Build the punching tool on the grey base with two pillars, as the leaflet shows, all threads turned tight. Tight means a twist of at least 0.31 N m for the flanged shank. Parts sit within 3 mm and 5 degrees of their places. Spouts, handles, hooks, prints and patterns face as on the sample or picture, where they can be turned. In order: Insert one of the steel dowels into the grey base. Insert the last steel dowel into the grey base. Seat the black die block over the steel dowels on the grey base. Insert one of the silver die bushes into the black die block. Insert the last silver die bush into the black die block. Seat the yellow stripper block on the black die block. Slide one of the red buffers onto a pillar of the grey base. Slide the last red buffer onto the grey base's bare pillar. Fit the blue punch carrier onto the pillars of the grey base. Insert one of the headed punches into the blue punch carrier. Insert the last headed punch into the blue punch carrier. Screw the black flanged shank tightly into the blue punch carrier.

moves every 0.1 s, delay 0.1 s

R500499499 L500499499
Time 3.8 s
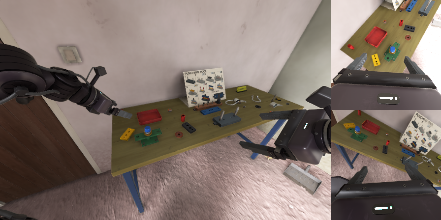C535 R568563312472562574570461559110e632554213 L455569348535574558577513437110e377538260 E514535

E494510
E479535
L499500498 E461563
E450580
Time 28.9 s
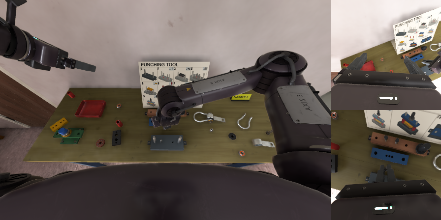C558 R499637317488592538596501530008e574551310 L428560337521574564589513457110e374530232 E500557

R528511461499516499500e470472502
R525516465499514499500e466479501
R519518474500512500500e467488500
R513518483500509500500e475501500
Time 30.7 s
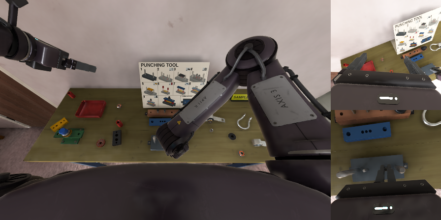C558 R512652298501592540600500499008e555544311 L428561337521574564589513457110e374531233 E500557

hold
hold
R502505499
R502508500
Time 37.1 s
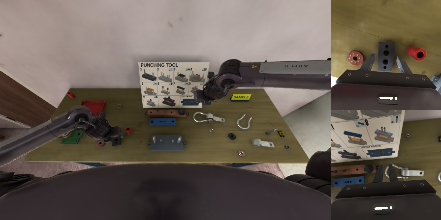C558 R551630348500591542600500499016e611535287 L429663304497599515598500521064e376577248 E500557

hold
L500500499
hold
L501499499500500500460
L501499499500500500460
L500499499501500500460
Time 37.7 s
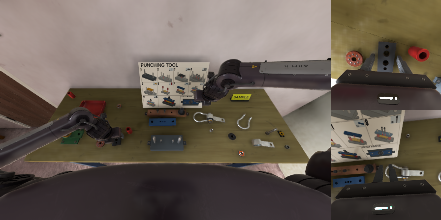C558 R551630348500591542600500499016e611535287 L429664304497599515598500521064e376578247 E500557

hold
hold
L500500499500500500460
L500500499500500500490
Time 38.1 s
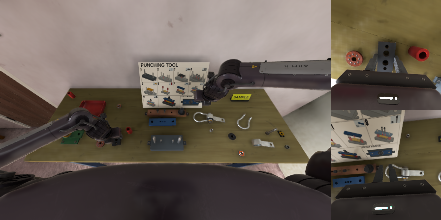C558 R551630348500591543600500499016e611535287 L429664304497599515598500521046e376577247 E500557

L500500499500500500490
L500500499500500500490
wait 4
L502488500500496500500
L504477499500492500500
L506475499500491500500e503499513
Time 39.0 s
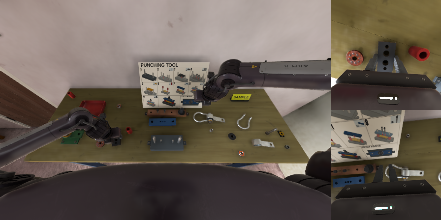C558 R551630348500591542600500499016e611535287 L429663304497599515597500523046e376577247 E500557

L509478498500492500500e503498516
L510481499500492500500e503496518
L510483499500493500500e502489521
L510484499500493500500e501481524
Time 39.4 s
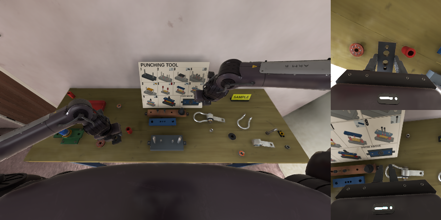C558 R551630348500591543600500499016e611535287 L432653304495599514593500536046e376575253 E500557

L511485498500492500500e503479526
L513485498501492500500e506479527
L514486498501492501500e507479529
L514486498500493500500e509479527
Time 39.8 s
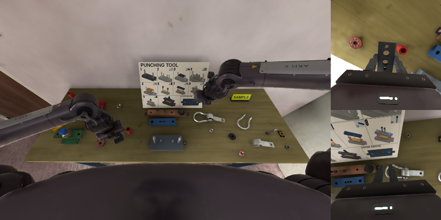C558 R551630348500591542600500499016e611535287 L437648303493599514589499546046e377567263 E500557

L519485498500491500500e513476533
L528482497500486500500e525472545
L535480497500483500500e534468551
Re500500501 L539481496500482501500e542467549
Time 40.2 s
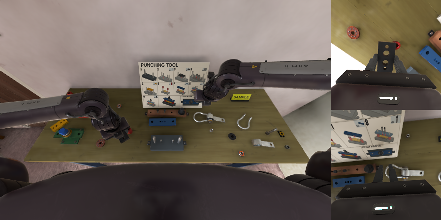C558 R551629348501591543600500499016e611535287 L446642302491599512580500559046e384556278 E500557

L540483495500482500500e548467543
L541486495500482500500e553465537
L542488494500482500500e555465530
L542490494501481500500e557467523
